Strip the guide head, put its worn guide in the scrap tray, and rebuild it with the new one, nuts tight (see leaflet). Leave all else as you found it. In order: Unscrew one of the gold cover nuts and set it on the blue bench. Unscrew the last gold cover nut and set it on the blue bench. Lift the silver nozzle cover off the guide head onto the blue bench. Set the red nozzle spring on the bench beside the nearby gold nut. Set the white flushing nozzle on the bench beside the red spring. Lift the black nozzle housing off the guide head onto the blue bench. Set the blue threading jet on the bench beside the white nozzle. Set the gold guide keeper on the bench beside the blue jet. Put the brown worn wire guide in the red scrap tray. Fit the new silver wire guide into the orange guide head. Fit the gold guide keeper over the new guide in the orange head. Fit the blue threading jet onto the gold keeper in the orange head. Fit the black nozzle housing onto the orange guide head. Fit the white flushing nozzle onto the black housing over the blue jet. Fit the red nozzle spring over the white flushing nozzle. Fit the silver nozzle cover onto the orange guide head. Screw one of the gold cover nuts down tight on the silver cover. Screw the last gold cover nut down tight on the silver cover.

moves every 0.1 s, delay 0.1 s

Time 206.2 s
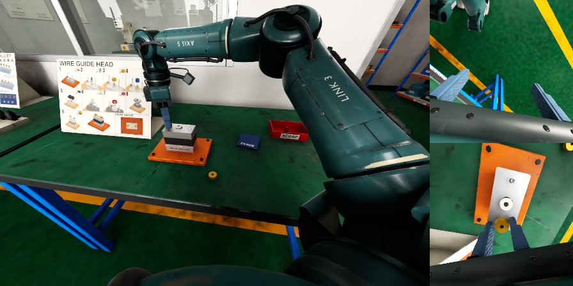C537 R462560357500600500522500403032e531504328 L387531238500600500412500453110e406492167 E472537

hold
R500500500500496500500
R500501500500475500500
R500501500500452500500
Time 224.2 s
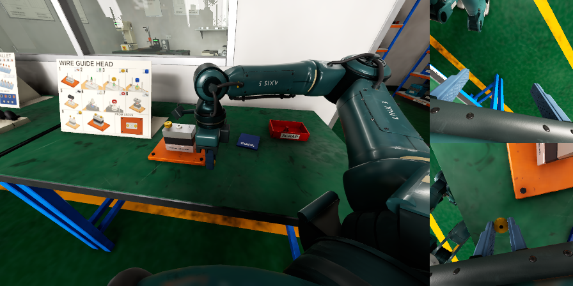C537 R497571326500600500514500599023e573521333 L387530238500600500412500453110e406492167 E472537

R488469519500477500500
R489480517500462500500
R490488514500451500500
R491492514500446501500
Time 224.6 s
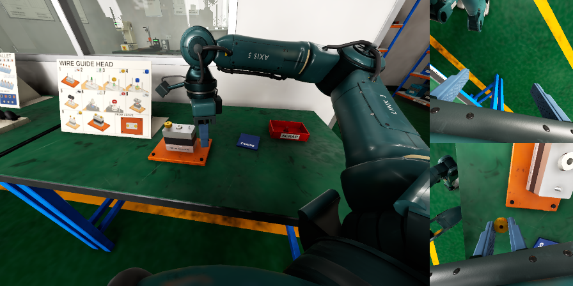C537 R493560333500600499482500598023e567516333 L387531238500600500412500453110e406492167 E472537

R491492515501445501500e489504504
R490494516501445501500e488502503
R489494516500444500500
R489496517500445500500
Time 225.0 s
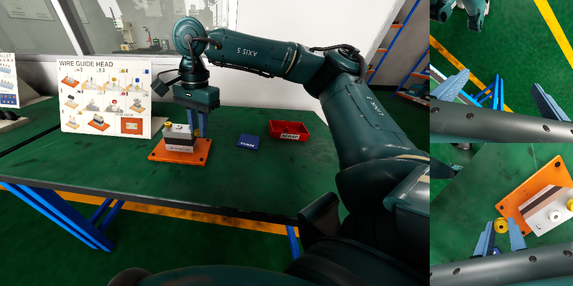C537 R489556340500600500412500548023e562518335 L387531238500600500412500453110e406492167 E472537

R488496518500445501500
R487498519501445501500e485501502
R487498519501445500500e486493499
R489499517501448500500e486496500
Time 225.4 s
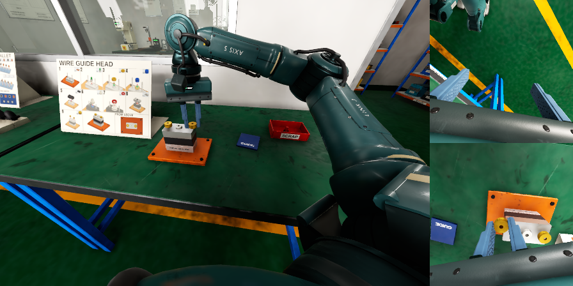C537 R484555346500600499402500481023e556520336 L387530238500600500412500453110e406492167 E472537

R492500514500453501500e489500501
R494501511500467501500e493502501
R495501508501481500500
R496504505501491500500
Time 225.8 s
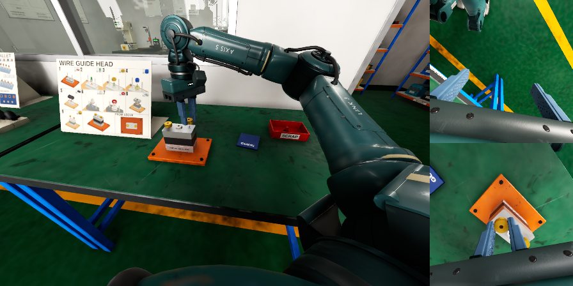C537 R480555353500600500436500424023e551519336 L387530238500600500412500453110e406492167 E472537

R497506504
R499505503
hold
R500500500
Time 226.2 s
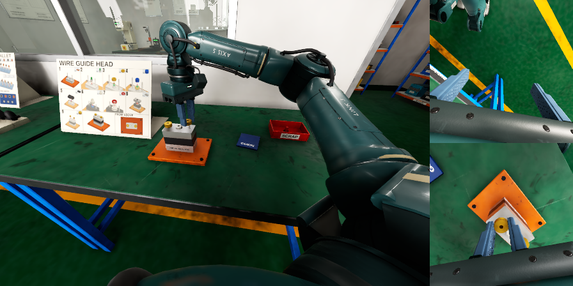C537 R479557354500600500440500420023e550520337 L387531238500600500412500453110e406492167 E472537

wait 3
R500501500
R500503500
R500505500
R500506499
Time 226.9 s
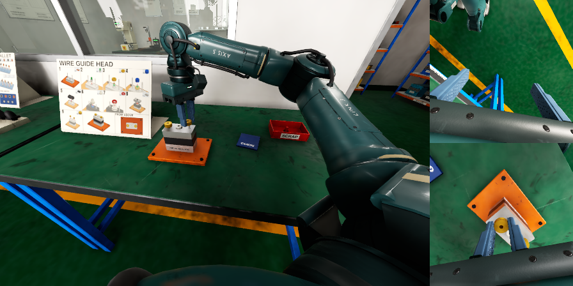C537 R479557354500600500439500420023e550521337 L387531238500600500412500453110e406492167 E472537

R500507499
R500500500
hold
hold
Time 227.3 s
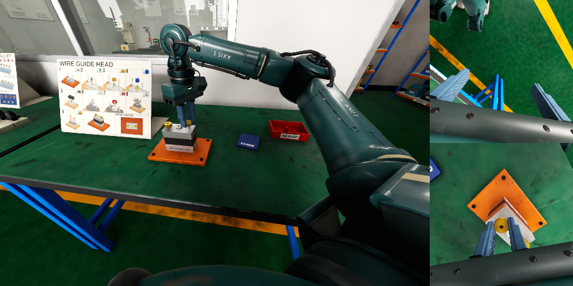C537 R479558354500600501439501420023e550521337 L387531238500600500412500453110e406492167 E472537

hold
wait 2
R500498500
R500496500
hold
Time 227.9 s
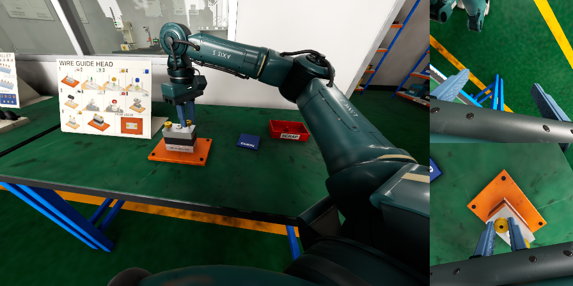C537 R479558354500600500439500420023e550521337 L387531238500600500412500453110e406492167 E472537

hold
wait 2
R501500501
R501501501
R501503501
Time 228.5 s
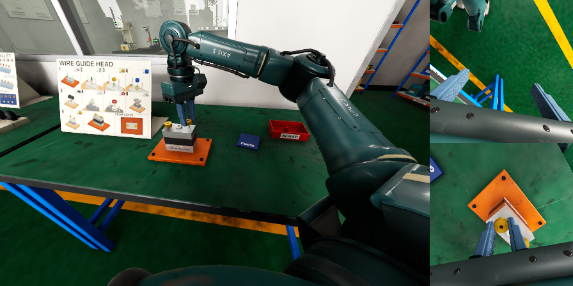C537 R479557354500600500439500420023e550521337 L387531238500600500412500453110e406492167 E472537

R501505501
R501506500
R500506500
R500506500
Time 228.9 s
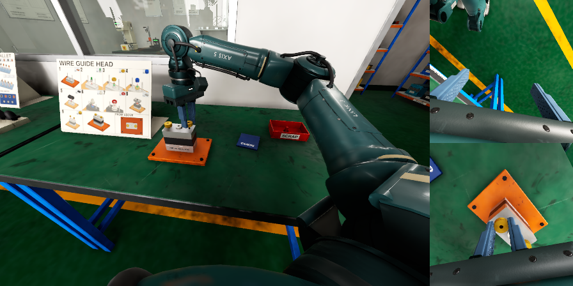C537 R479559355500600500439500420023e550521337 L387531238500600500412500453110e406492167 E472537

R500504500
hold
hold
R499502499499525500500
R499502499499550500500
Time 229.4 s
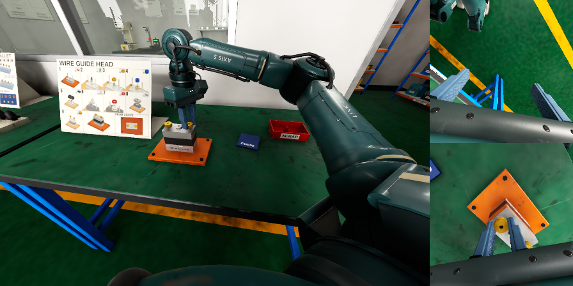C537 R480560355500600501439500421023e551522337 L387531238500600500412500453110e406492167 E472537

R499502499500561500500
R500502499500562500500e501493498
R500502499499562500500
R499501499499563500500
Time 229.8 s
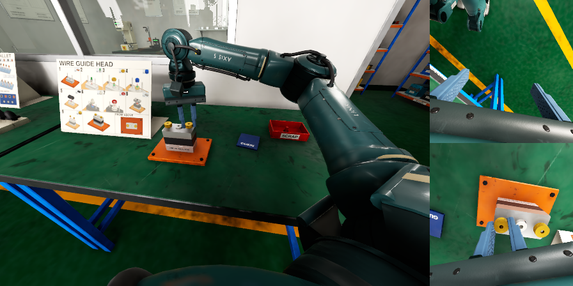C537 R479560355500600501401500487023e551520337 L387531238500600500412500453110e406492167 E472537

R499501500500563500500
R499501500500562500500
R499501500500562500500e501492497
R499501500500562500500
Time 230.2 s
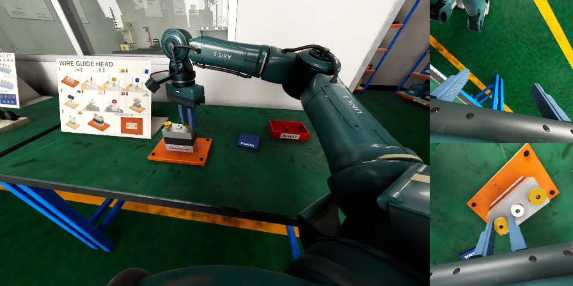C537 R479560355500600500428500569023e551518336 L387530238500600500412500453110e406492167 E472537

R499501500500562500500
R499501500500562500500
R499501500500562500500e501492497
R499501500500562500500
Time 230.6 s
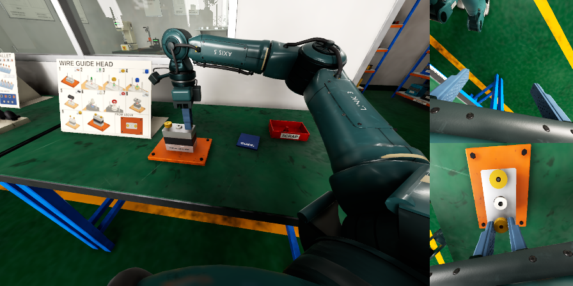C537 R479560355500600500498500600023e551515335 L387530238500600500412500453110e406492167 E472537

R500501500500562500500
R500501500500562500500e500490496
R500501500500562500500
R500501501500562500500
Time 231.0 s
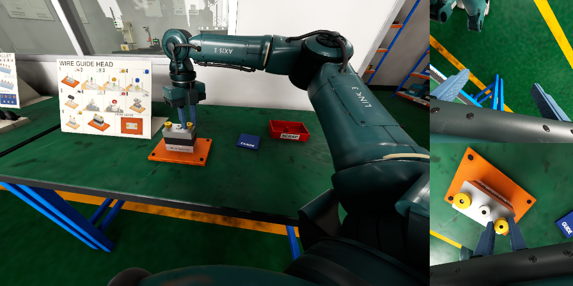C537 R479560354500600500583500555023e551512334 L387531238500600500412500453110e406492167 E472537

R500501501500562500500
R500501501500562500500e498489495
R500501501500562500500
R500500501500562500500
